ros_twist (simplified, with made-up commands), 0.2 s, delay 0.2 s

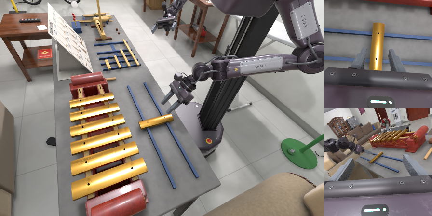R 334 -144 951, 34 94 -7, 88 -34 -33, 110. L 352 324 809, 59 18 -79, 30 -95 0, 48. Base. Camera 485 820 1345, -15 -66 -73, -99 10 11

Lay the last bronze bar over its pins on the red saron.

right_twist: {linear: {x: 0.000, y: 0.000, z: 0.000}, angular: {x: 0.00, y: 0.00, z: 0.00}}
right_gripper: {position: 0.110}
left_twist: {linear: {x: 0.039, y: 0.013, z: -0.064}, angular: {x: 0.00, y: 0.00, z: -0.05}}
left_gripper: {position: 0.059}
cmd_vel: {linear: {x: 0.000, y: 0.000}, angular: {z: 0.00}}
